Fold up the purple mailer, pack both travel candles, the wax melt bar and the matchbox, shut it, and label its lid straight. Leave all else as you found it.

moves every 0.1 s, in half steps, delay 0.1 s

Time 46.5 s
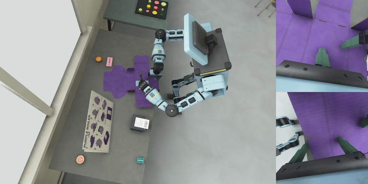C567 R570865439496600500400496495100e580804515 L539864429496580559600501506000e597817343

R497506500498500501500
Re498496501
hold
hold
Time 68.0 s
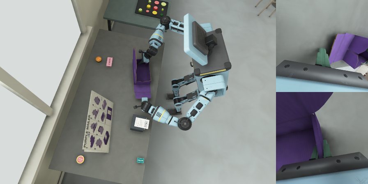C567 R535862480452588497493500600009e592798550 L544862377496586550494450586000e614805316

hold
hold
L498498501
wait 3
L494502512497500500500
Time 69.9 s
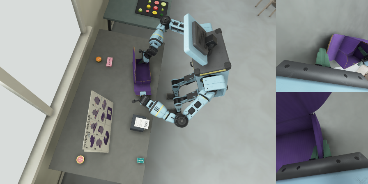C567 R535862481452588497493499600009e592799551 L540855387496587550493450586000e608804321

L497460527500500500539
L496470529e485484510
L495474538500500500535
L494484543
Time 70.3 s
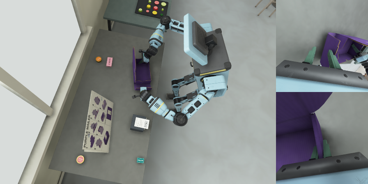C567 R535862481452588497493500600009e592798551 L540845394496587550493450586044e605801323

L494492548500500500522
L494498551
L495504555
L492508562
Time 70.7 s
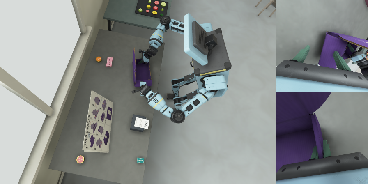C567 R535862481452588497493500600009e592798551 L539843404496587550493450586080e600800328

L493510566500500500496
L493512563496500501500e469494543
L493516556492500499492e469492546
L494518548489500498500
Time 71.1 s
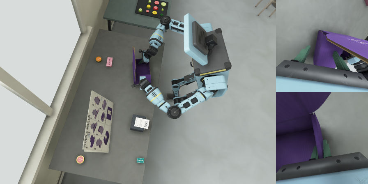C567 R535862481452588497493500600009e592798551 L538844418496587549493451587076e594801337

L495522538486500500497
L496528522483500504500
L497534510485500510493
L498534501483500517500
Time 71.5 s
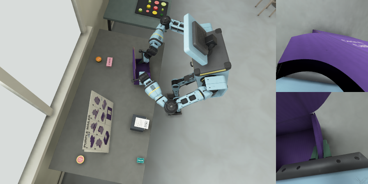C567 R535862481452588497493500600009e592798551 L537848426495591540493459591067e589800346

L499530496479498522490
L500524493477496526500
L499522491477496526488
L499520488476496524500
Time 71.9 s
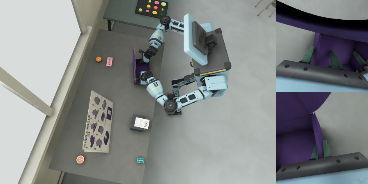C567 R535862481452588497493500600009e592798551 L537855426480594527497472596051e589800346

L499518491476494524488
L499514488477492526500
L499510488481492525490e495494511
L498508487482492520500
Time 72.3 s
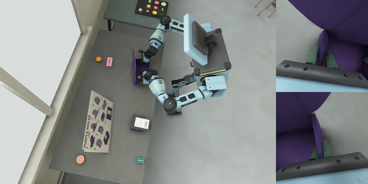C567 R535862481452588497493500600009e592798551 L538858423460591509497489599029e588800348

L498506487482492513490
L498504487487494506490
L496498491496498501492
L496500491
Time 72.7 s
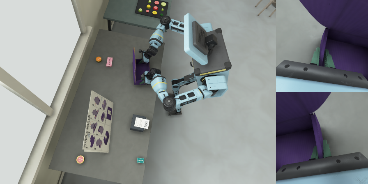C567 R535862481452588497493500600009e592798551 L538859422450586497493499600015e587799351

L495502489499498498493
L493504490
L493504490
L493506490497500500500
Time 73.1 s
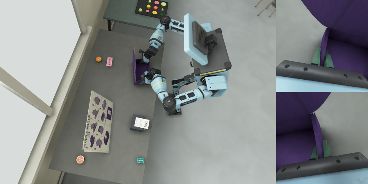C567 R535862480452588497493500600009e592798550 L538859422450587497492499600011e587799351

L494508492
hold
hold
hold
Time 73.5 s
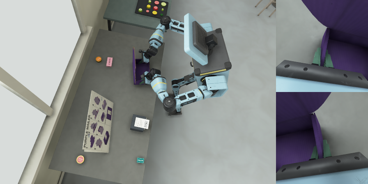C567 R535862480452588497493500600009e592798550 L538859421450587497493499600010e587799351

hold
hold
hold
hold
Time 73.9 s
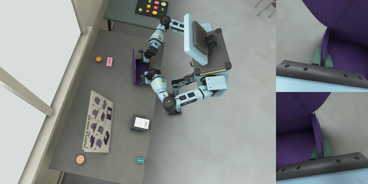C567 R535862480452588497493500600009e592798550 L538859421450587497493499600009e587799351

hold
hold
hold
hold
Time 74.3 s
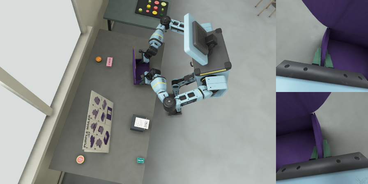C567 R535862480452588497493500600009e592798550 L538859421450587497493500600009e587799351

L493514493
L493522493
L495532493
L500538493
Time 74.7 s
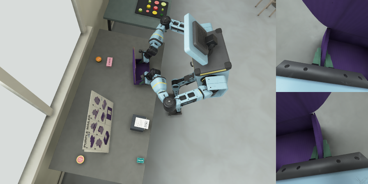C567 R535862480452588497493500600009e592798550 L537860421450586497493499600009e587800351

L503542493
L504548495
L505548494
L504542495
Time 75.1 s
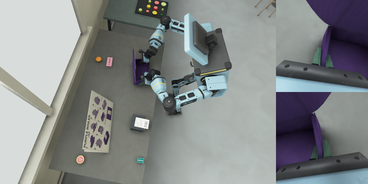C567 R535862480452587497493500600009e592798550 L537862421450586497492499600010e588802351

hold
L501538494
L501526494
L498516494e500502497
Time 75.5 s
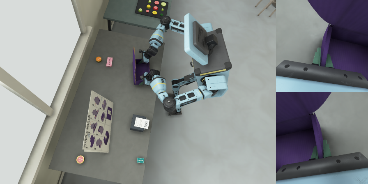C567 R535862480452587497493500600009e592798550 L538863421452587497493499600009e588802351

L498514494e500500497
hold
hold
R500516503498500504521 L498512494498498504521
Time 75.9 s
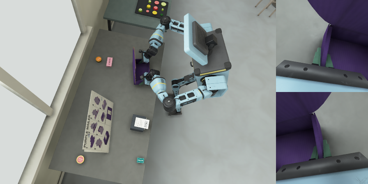C567 R535862480452587497493500600009e592799550 L538863421452588497493499600009e587801351

L498510494
R500514503
R500506503 L500502497
R501466502501498504500 L507462500
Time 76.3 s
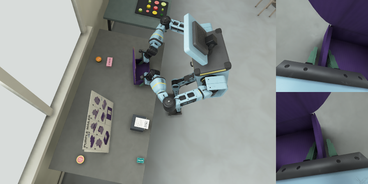C567 R535862480452587496494500600030e592799551 L538863421452587496492500600030e587801351

R503422500 L516418501e495458486
R512392499500498503500e501446516 L521392502e495444486
R516402509e507448520 L524402493e500450483
R488444542e520468532 L522446455e517470451
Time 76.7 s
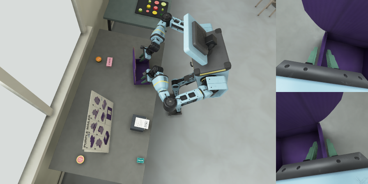C567 R537845481450587496492500600030e592792553 L541845421450587496492500600030e587794349

R462494578e534490545 L520494413e539492416
R446514594e539500546 L516514391500500500500e554502403
R447514596e538500540 L516516391e563500405
R447514596e533500533 L519516391e568498413
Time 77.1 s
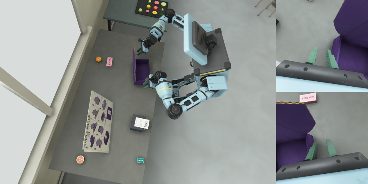C567 R529842497451587496492500600030e599788561 L545842402450587496492500600030e594790334

R449514594e527500525 L519514394e573498419
R458512576501500502500 L514512415e562498439
R470508555 L509510440
R483506529 L504506468
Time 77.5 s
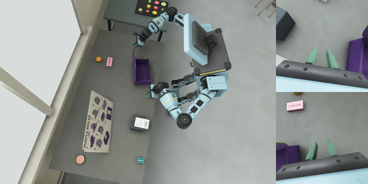C567 R520845515450587496492500600030e605788567 L549845382450586496492500600030e608789316

R494502509 L502502489
hold
hold
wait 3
R503500500
